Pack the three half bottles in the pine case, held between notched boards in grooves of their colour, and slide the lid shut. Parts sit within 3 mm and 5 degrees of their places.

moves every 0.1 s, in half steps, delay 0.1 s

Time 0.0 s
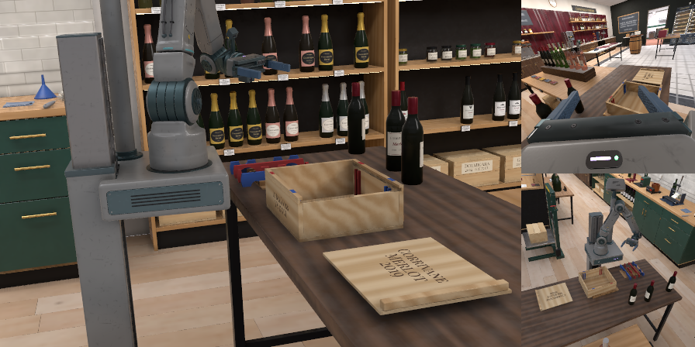C515 R506546683573513433432504427110e452467670

hold
B500500503
B499500509
B499500520
B498500531
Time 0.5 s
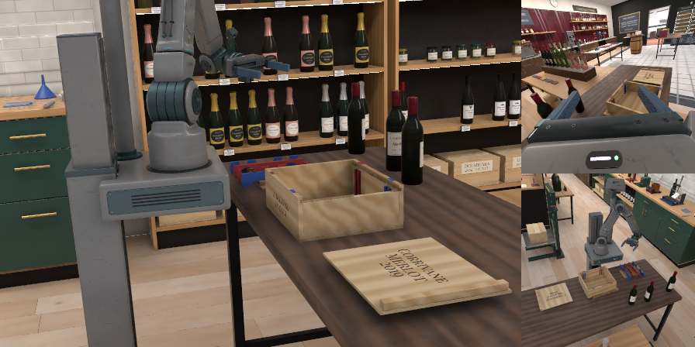C515 R505546684574513434433504426110e451467670

B497500541
B496500550
R498500500 B496500558
R498500502 B496500565
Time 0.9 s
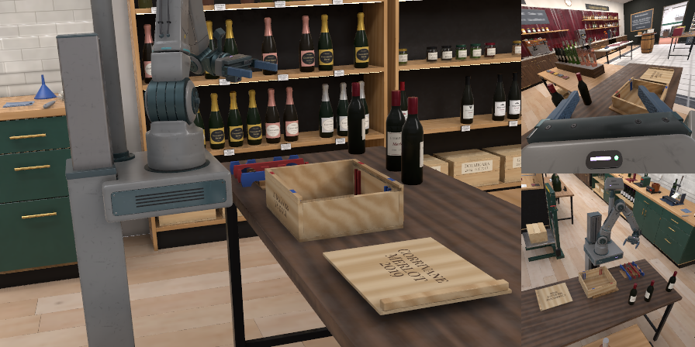C515 R497546693581513443443504418110e446467672

B495500570
B494500576
B494500581
B494500585
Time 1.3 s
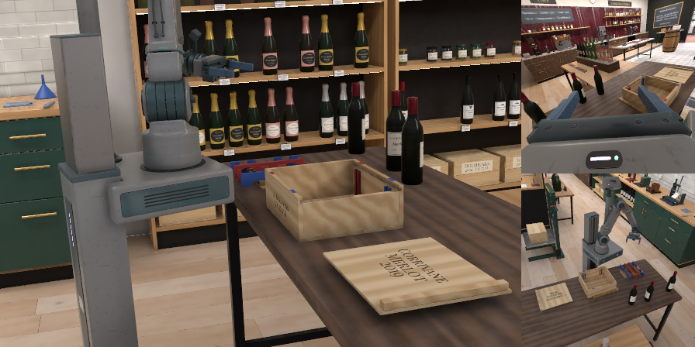C515 R482546705591513461460504408110e436467675

B494499587
B494499587
B494499587
B494499585
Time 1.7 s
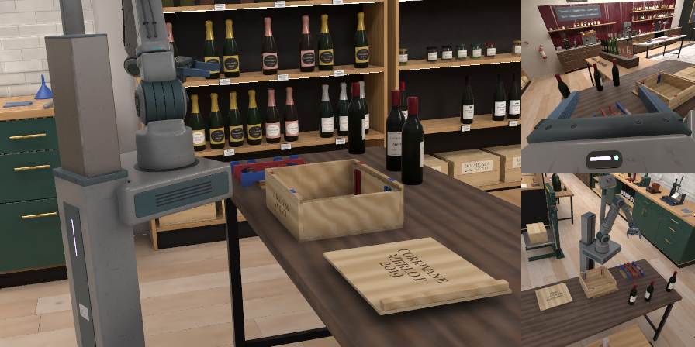C515 R460546715598513484484504401110e424467675

B494500582
B494500577
B494500572
B495500566
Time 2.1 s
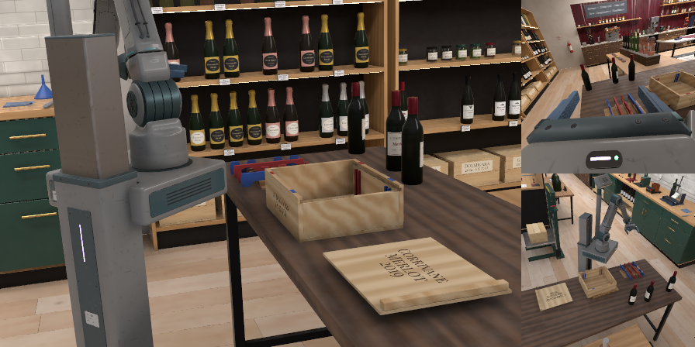C515 R438546720599513507507504400110e412467672

B496500559
B497500550
B497500541
B497500532
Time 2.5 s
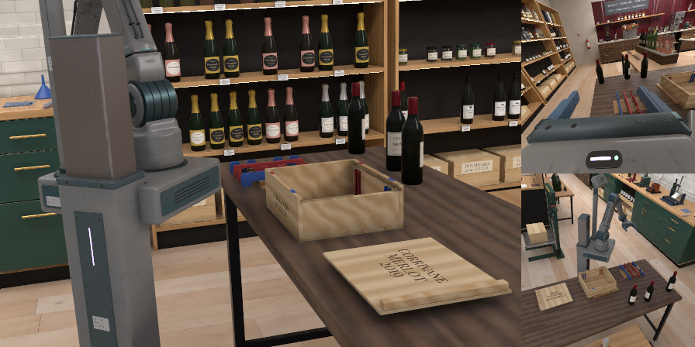C515 R423546720596513523523504403110e404467668

R503500500 B498500522
B499500512
hold
R503500500
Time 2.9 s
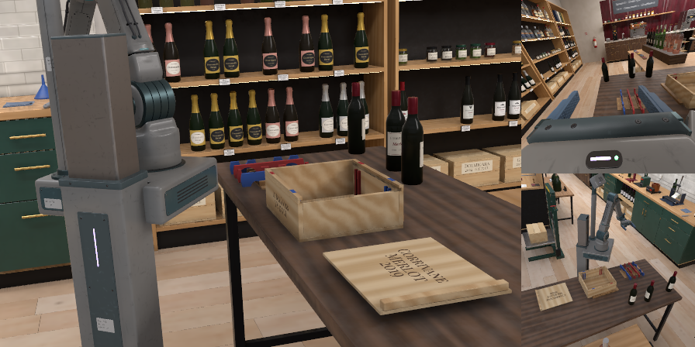C515 R417546719595513529528504404110e401467666

hold
hold
hold
hold
B496500497
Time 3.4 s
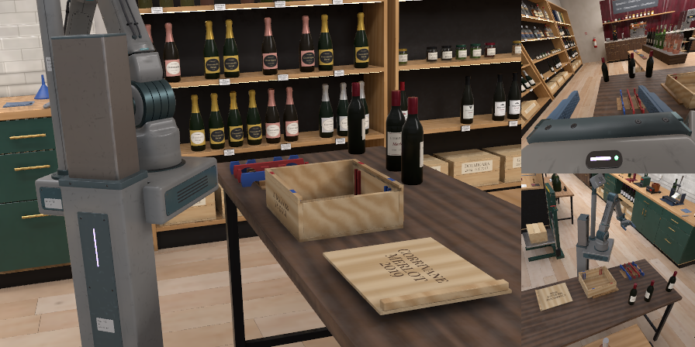C515 R418546719595513528528504404110e401467666

B483500490
B467501480
B454501471
R499498496 B451501470
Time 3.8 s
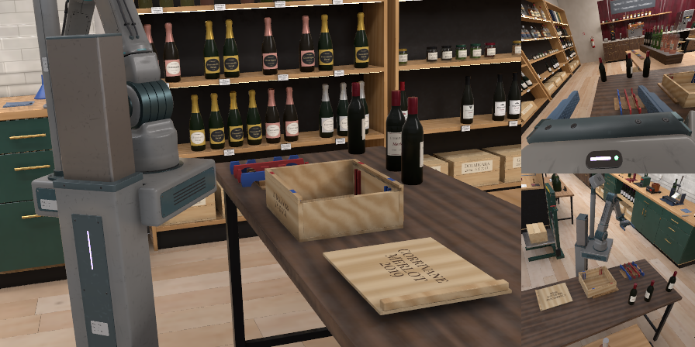C515 R418546714596513526525504403110e400467660

B456501474
B471501482
B488500491
B499500491
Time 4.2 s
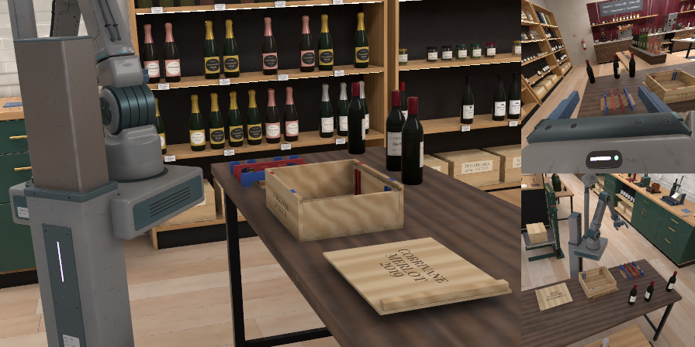C515 R417546697597513518518505402110e395467646

B502500479
B501500461
B500500447
R503500500 B500500436
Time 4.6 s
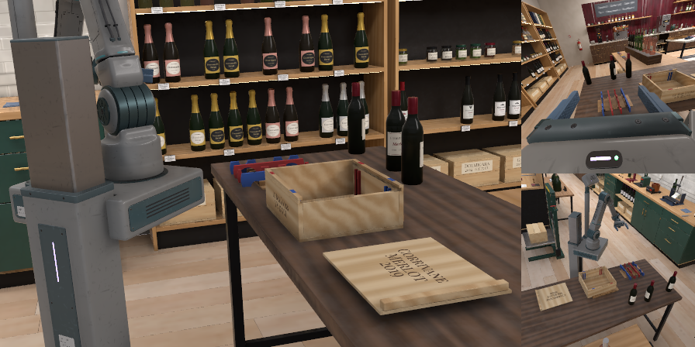C515 R422546697598513513513504401110e397467646

R503500500 B500500429
B500500424
B500500421
B500500421
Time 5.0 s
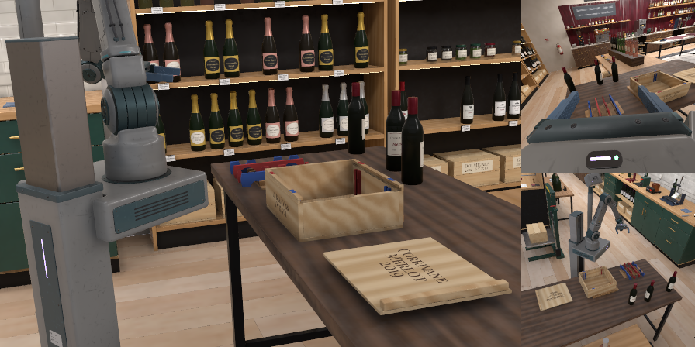C515 R440546693599513494493504400110e406467648

B500500425
B500500432
B500500442
B500500454
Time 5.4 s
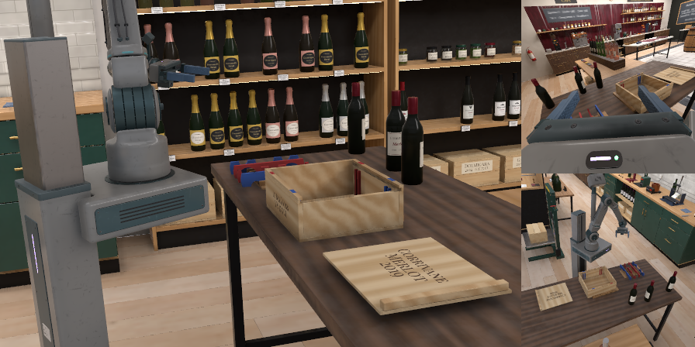C515 R458546684595513473472504404110e415467648

B500500468
R498500499 B500500482
hold
R498500501
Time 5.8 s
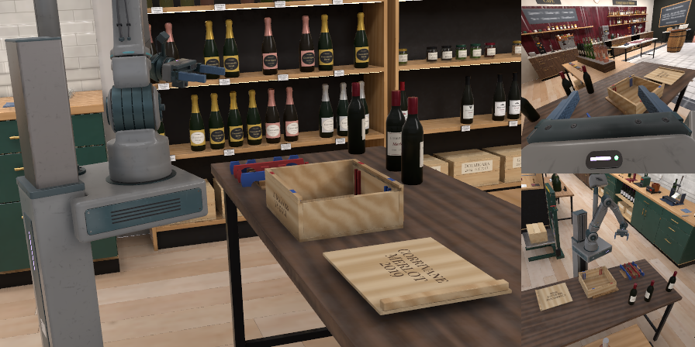C515 R466546679592513463462504407110e419467647

hold
hold
hold
R508506508499500504460
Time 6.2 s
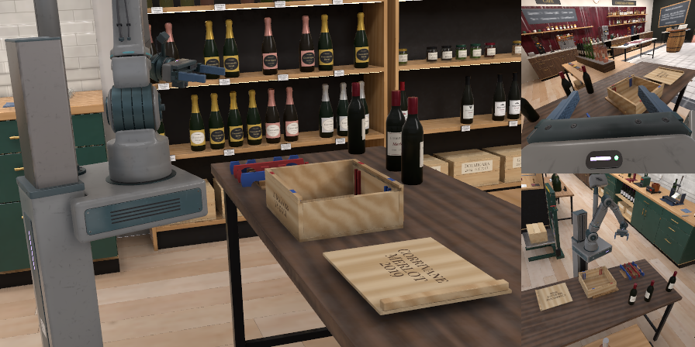C515 R466546679592513463462504407110e419467648

R518512519497498510460
R533522533495498519460
R542530546495496526461
R556544564495492536500
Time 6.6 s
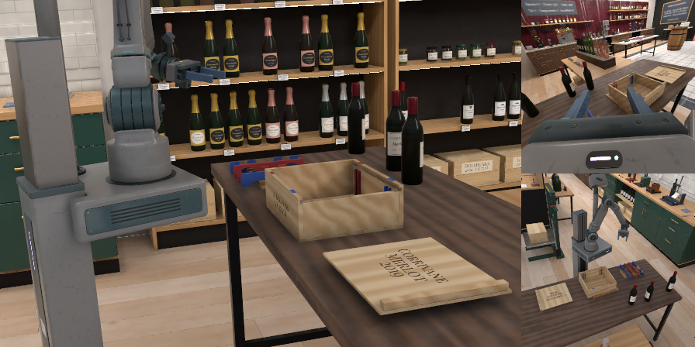C515 R469548683591519464463500407068e420468649

R565554577495486544500
R571564585497482551500
R571570586499478553500
R566572587502474554500
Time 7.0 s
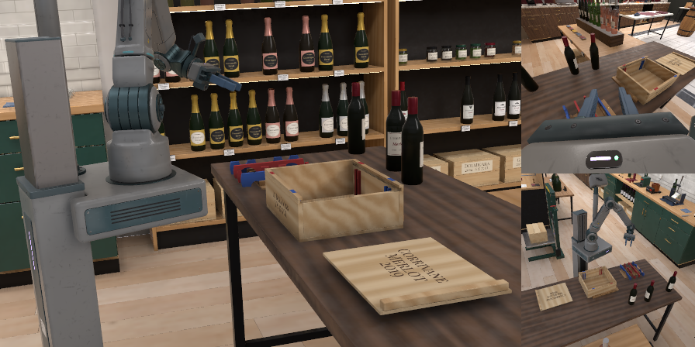C515 R481559698584544469472487405038e427470654

R560574586504470555500
R553574582509468554500
R544572577512466551500
R534568569515466547500
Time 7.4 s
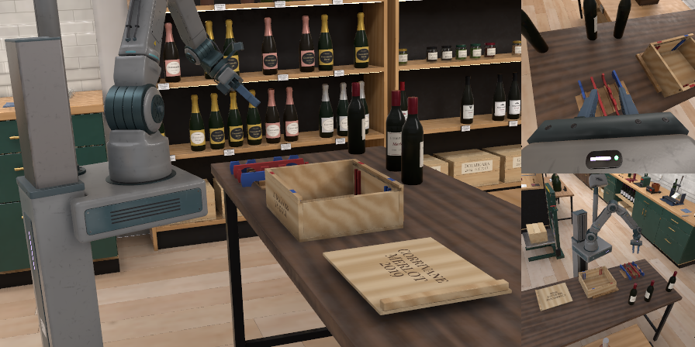C515 R494575715566574485496482402038e438474659

R528562559516468543500
R523562545514474535500
R518566534512480526500
R511576519507488514500
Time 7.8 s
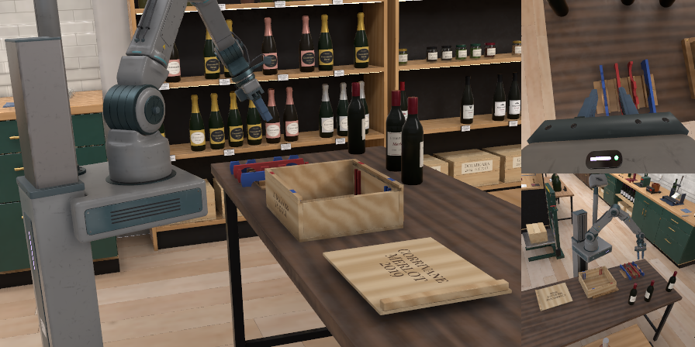C515 R500588727542591504521494402038e451478661

R510578511504494507500
R505564505
R503540503
R502518499
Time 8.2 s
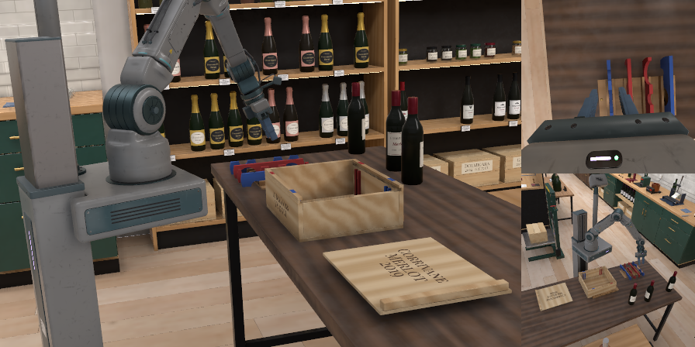C515 R502603730535593509526499404038e459485666

hold
hold
hold
hold
R502514501500500500488
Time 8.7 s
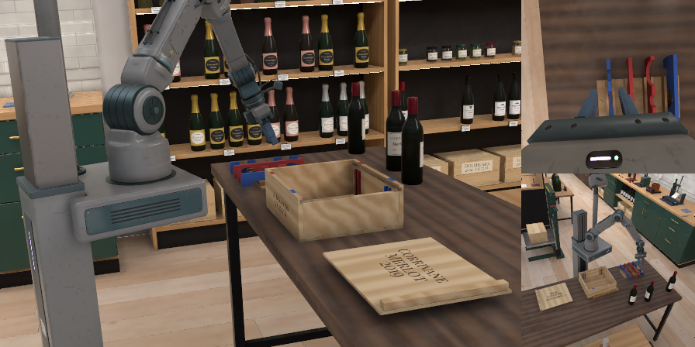C515 R503605730535593509526500404038e459486667

R506532502
R510552501499502502500
R512562501
R512556501
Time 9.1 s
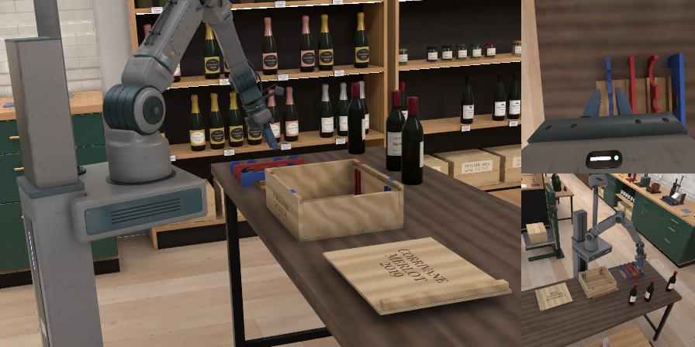C515 R504611730535593509526500403026e460490670

R508542502
R504522499
hold
hold
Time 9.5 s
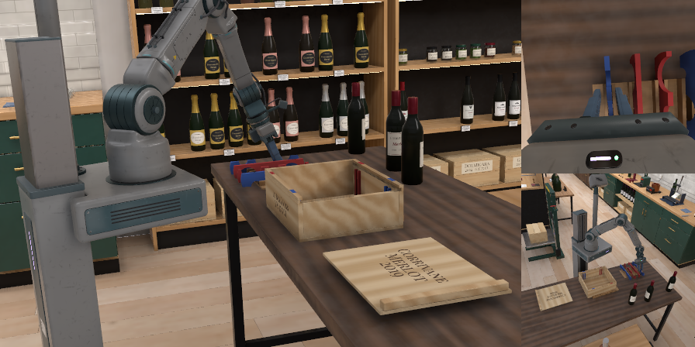C515 R505620730535593509526499403026e462495675

R500498500500500500474
hold
hold
R500500500
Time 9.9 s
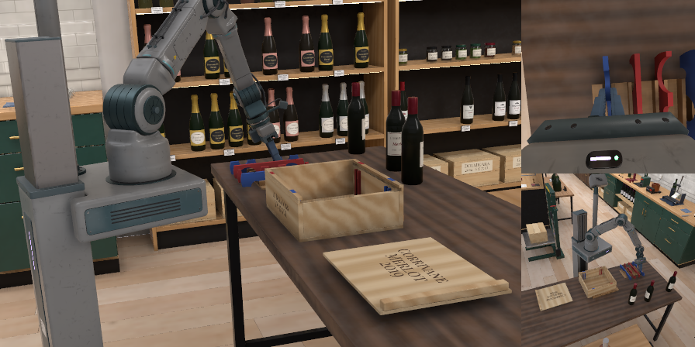C515 R506620730535593509525499403008e462495675

R500498500
R500490500
R500476500
R500456500
R500444500
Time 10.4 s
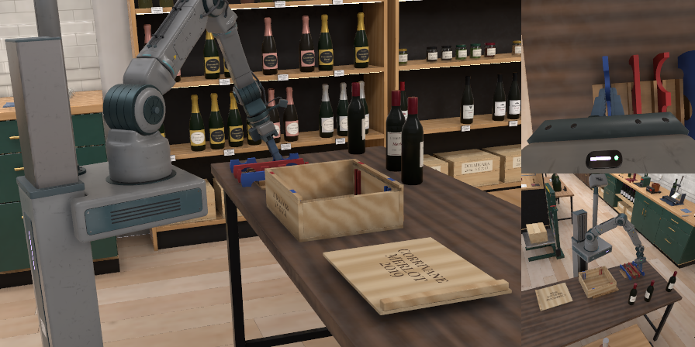C515 R506618730535593508525499403008e462494674

R500450500
R500466500
R500484500
R500494500
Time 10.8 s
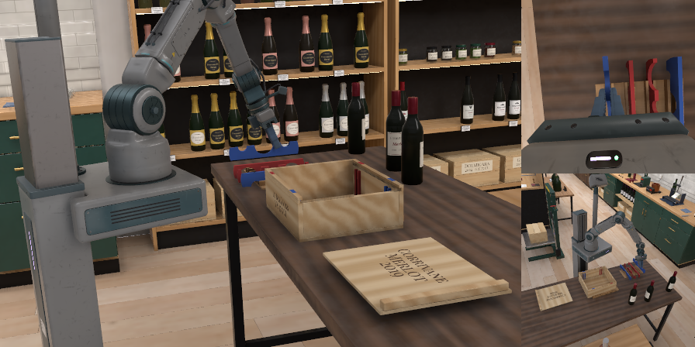C515 R506609730535593509526500403008e462489669

hold
hold
R500486500
R501468498
R502438494
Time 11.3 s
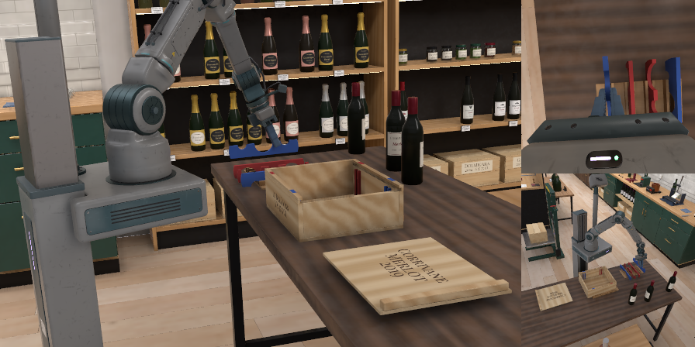C515 R505607731535593509526500403008e462488668

R503416488501500498500
R509408471499500496500
R515418448498500491500
R525446420499500487500
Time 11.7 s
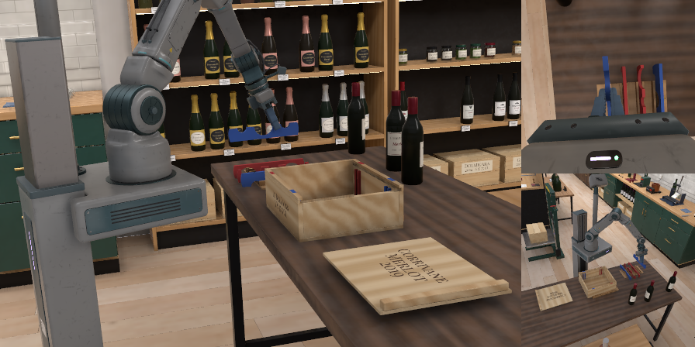C515 R506592728536593509526499403008e459481659

R531474396498500485500
R535490379498500485500
R537492371498500485500
R538492369497500487500
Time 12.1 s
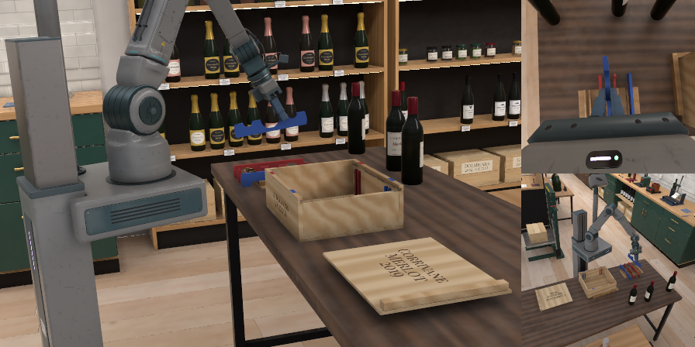C515 R513584709545589508526496403008e452472647

R538494369497500489500
R538496369496500491500
R538496369498500491500
R537496371
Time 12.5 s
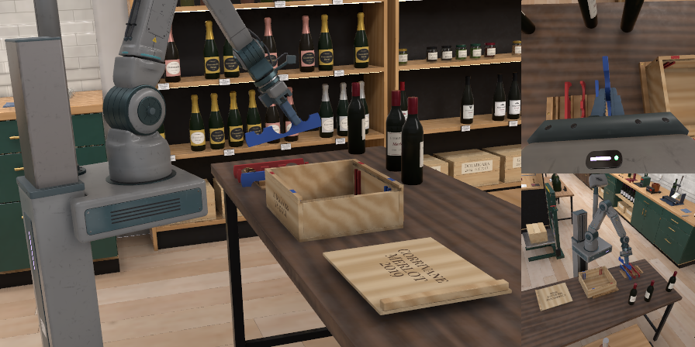C515 R521583681553585507526492404008e447467636

R539498372
R539500372500502500500
R538500378e502496478
R527500412
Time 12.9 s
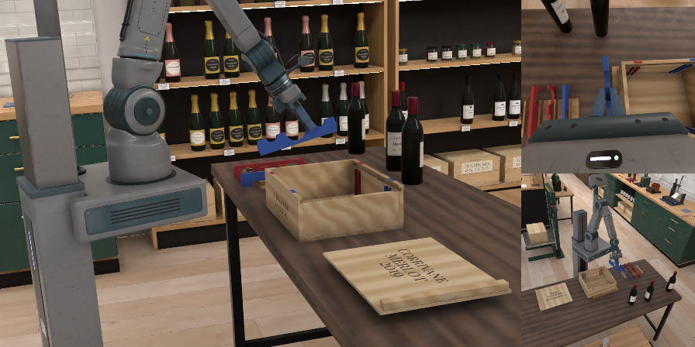C515 R529582655554584507525492404008e446464628

R515500448499500502500
R510500468
R509500471e510500476
R509500471499500502500e514500460
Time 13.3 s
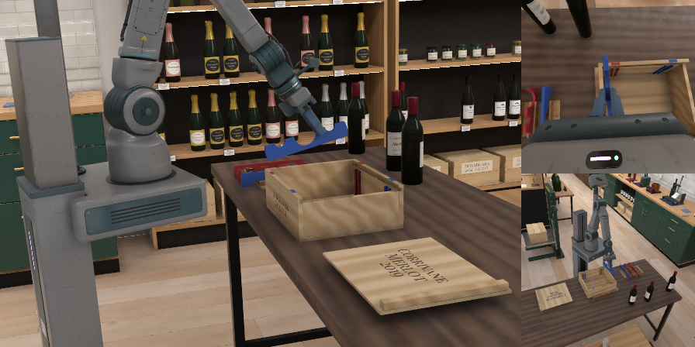C515 R534582641554584507525492404008e447464626

R510500468e513500458
R510500470499500502500e511500466
R509500471499500502500e510502470
R510502468e511502464
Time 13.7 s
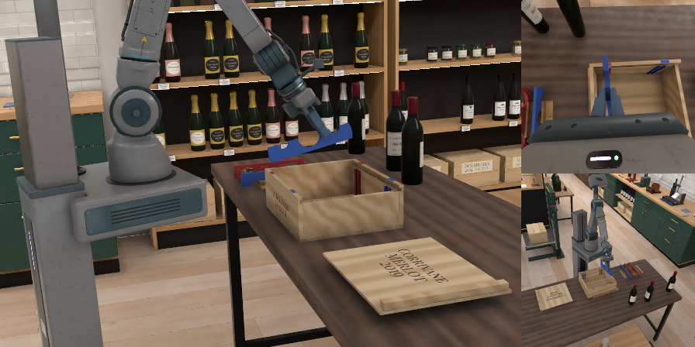C515 R535582635553585507525492404008e449464618

R512502462499500504500e513504456
R513502458501500504500
R513502458501500504500
R513502456501500504500
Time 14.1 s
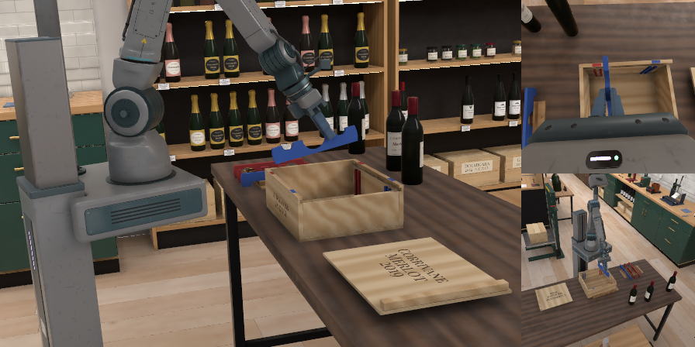C515 R538583628551586507525493403008e452465610

R513502458501502504500
R515504448500502506500
R522504431499500510500
R526506416501500513500
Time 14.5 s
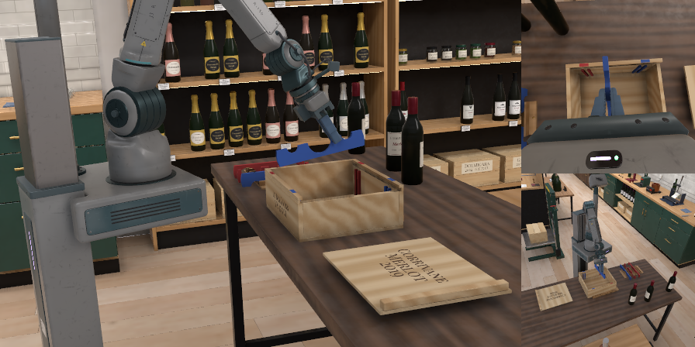C515 R541583619548587507525495403008e454467599

R530508409502500515500e517542380
R529510410502502515500e515556370
R524520422503502513500e516562380
R517536442501502511500e522562408
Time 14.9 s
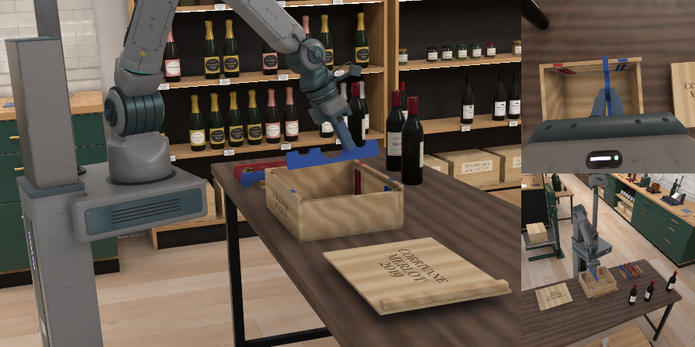C515 R547584602539592509525499403008e458475575

R510544470e525548444
R505542489500500502500e522528477
R501526496
R500512500
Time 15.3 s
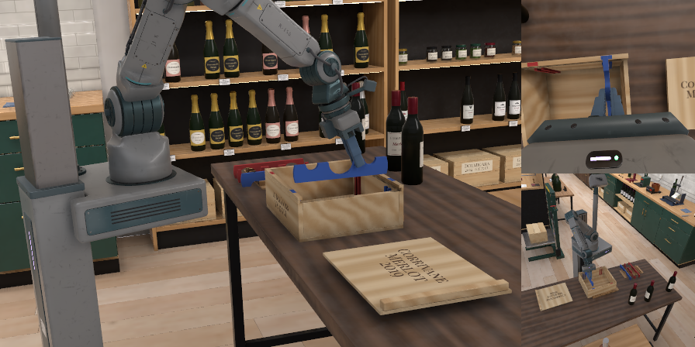C515 R549592593535593509524501403008e462485562

hold
hold
hold
R502508501
R504520501502500501500
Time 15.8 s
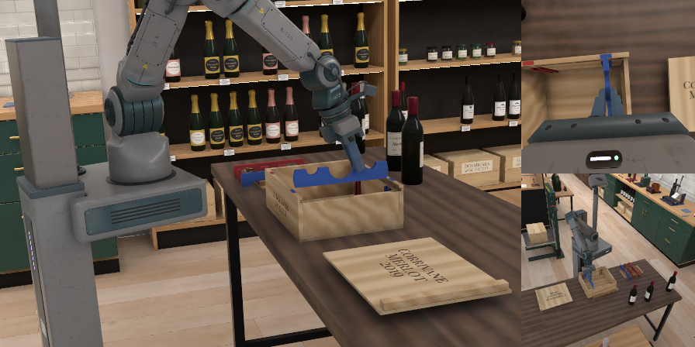C515 R549594593535593509524501403008e463485562

R504530501
R502532501
R499534502
R500540500
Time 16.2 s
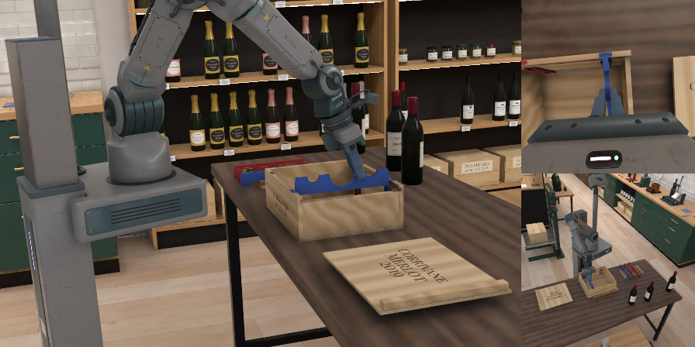C515 R550599593534593510524502403008e466488562

R500550500
R500558500
R498560501
R498558501
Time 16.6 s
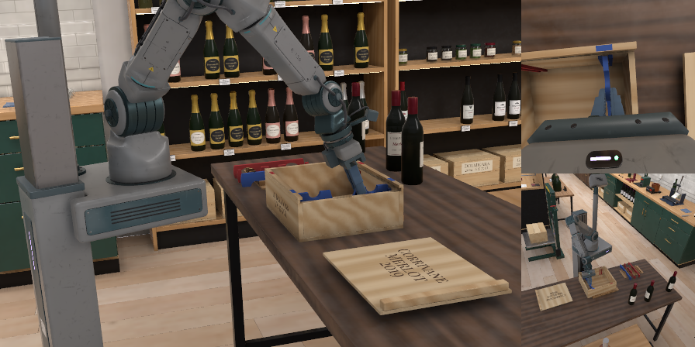C515 R550609593534593510524501403008e472491563

R498542499
R500526500
R498512499
hold
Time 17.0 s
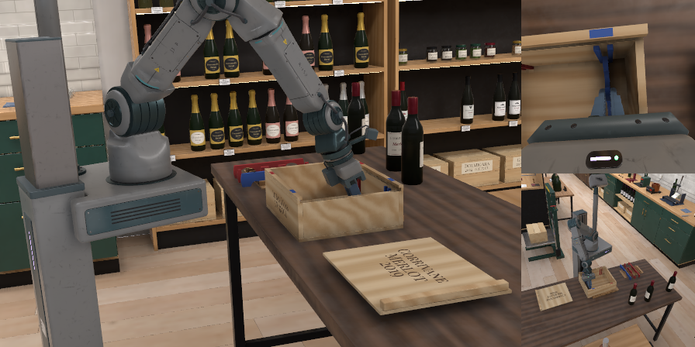C515 R550618594534593510524501403008e479494566

R500502500500500500500
hold
hold
R499500502499500502522
hold
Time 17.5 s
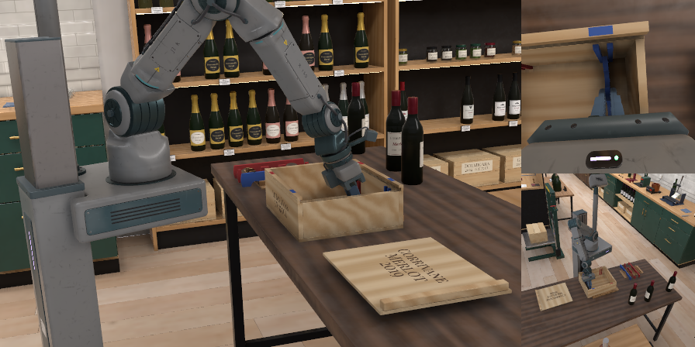C515 R550619593535593510524502403008e479494567

R500500500500500500500
hold
R500498500
R500488500
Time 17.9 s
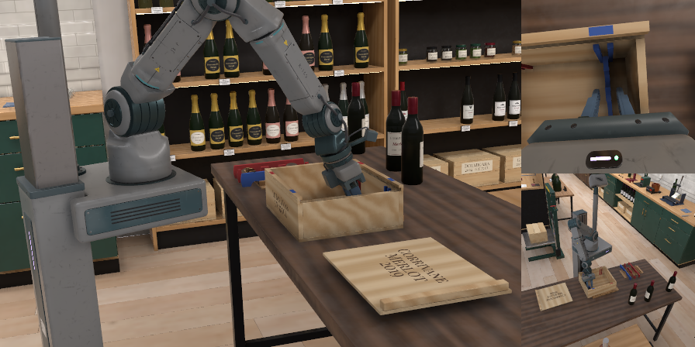C515 R550619594535593510524502403030e479494567

R500472500
R500444500
R500420500
R500404500
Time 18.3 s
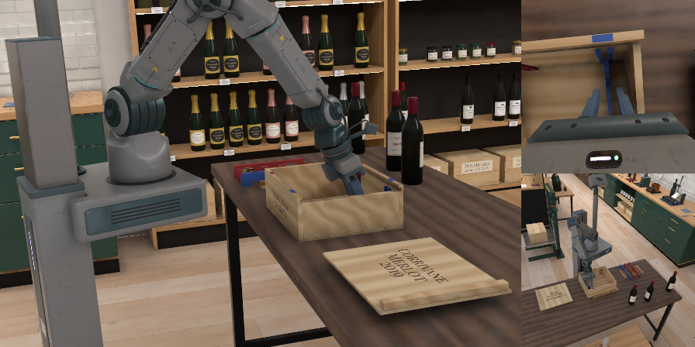C515 R550613594535593510524502403030e475492565

R498404506500500500508
R493420519
R487442536499500502500
R478468562499500504500
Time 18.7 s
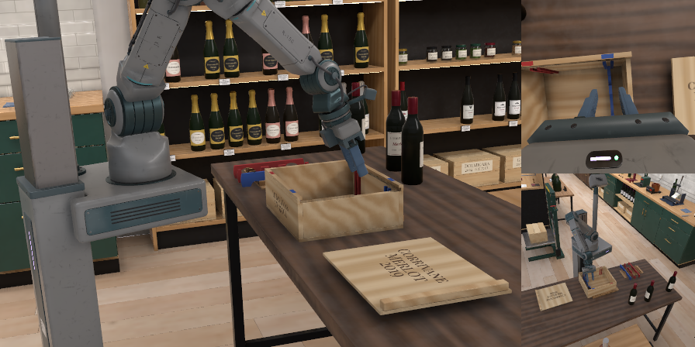C515 R549594595535593510524501403038e463485563

R470488585498500506500
R460500605498498506500
R454502616498500506500
R451502624498500506500
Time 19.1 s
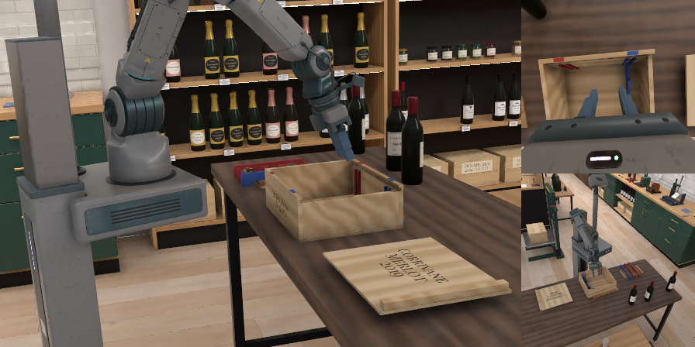C515 R543590611532594509525501403038e463479574

R453500626500500508500
R453500624500498508500
R452500622498500506500
R451500624498500506500e525498564
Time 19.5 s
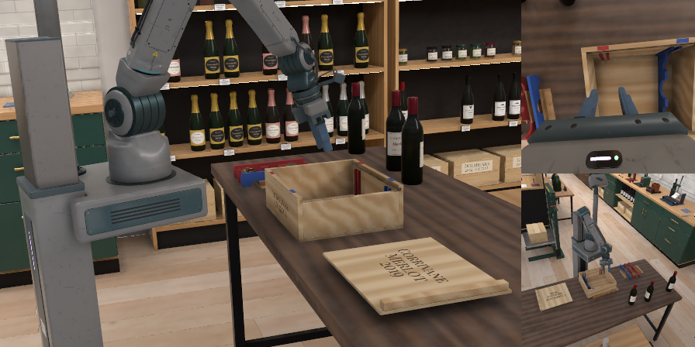C515 R533590636527596508525501403038e467474589

R451500626498500508500
R451502624500498508500
R453502624500498506500
R451500624498500506500
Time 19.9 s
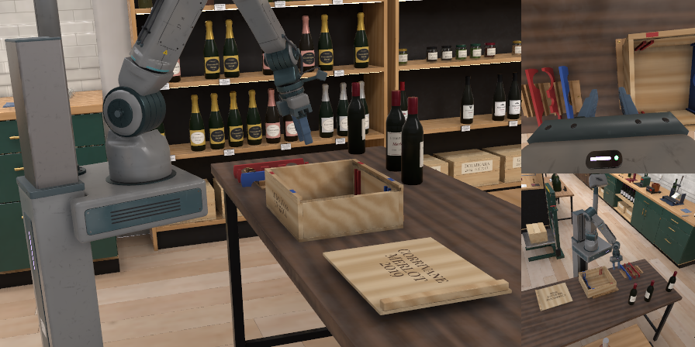C515 R523590662522597507525501403038e472475603

R453500624498500506500
R454500620500500506500
R457502611500500506500
R464506592498500506500
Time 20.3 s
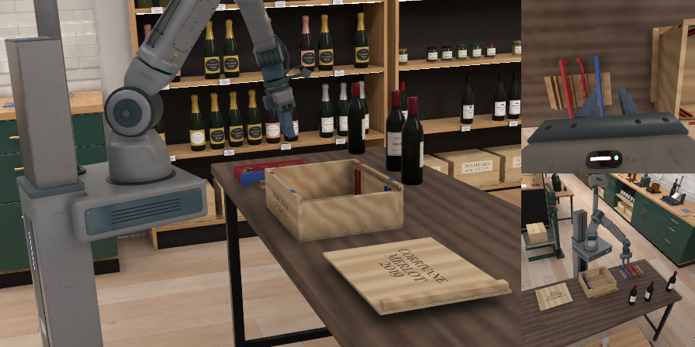C515 R513590687518598506525501403038e479478618

R473518572
R486544548501498502500
R493564527
R499560512
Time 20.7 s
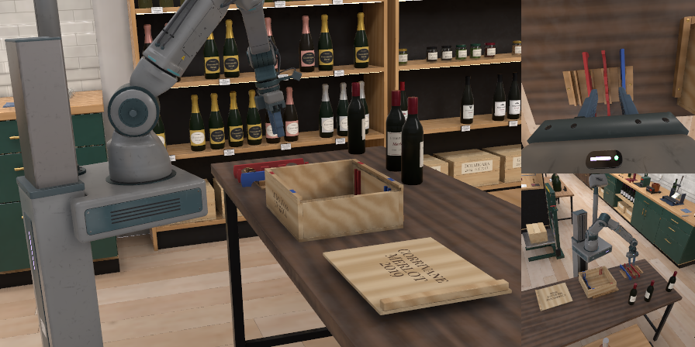C515 R507595703515599505525501403038e484484630

R501542504500500500500
R500520500
hold
hold
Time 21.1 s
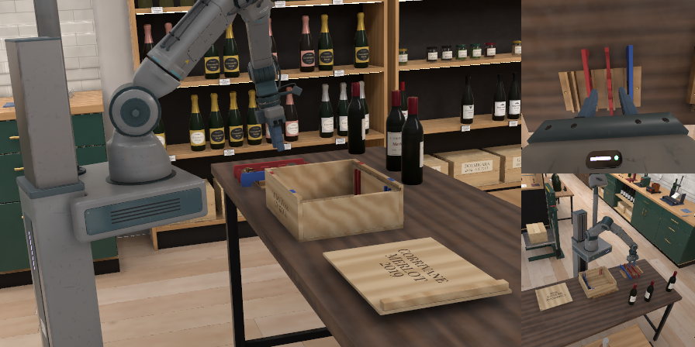C515 R506604704515599505526501403038e488489634

hold
hold
R502514501500500500488
R504532501
R504552501e525530517
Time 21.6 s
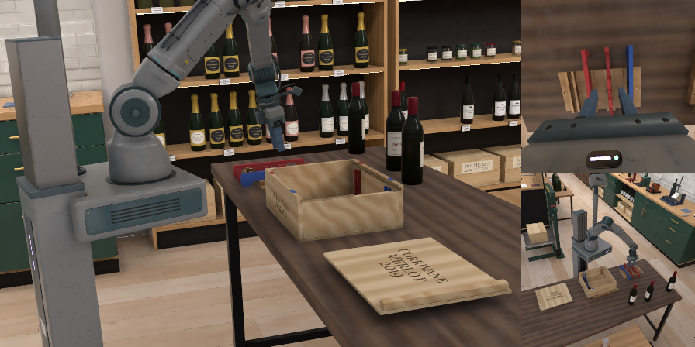C515 R506605704515599505526501403026e488489635

R506562500
R504556499
R504542501
R502522501
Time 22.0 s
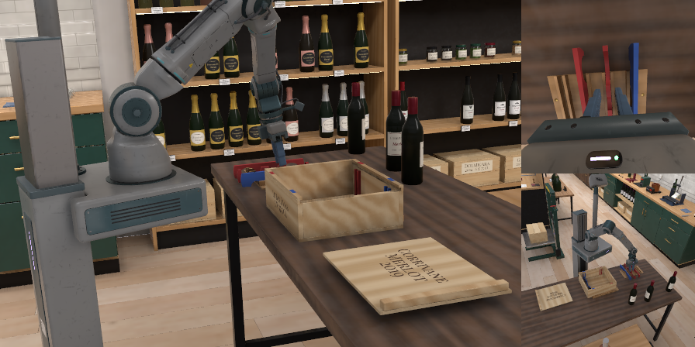C515 R508617704515599505525501403026e493496639

hold
R500500500
R500500500500500500474
R500500500
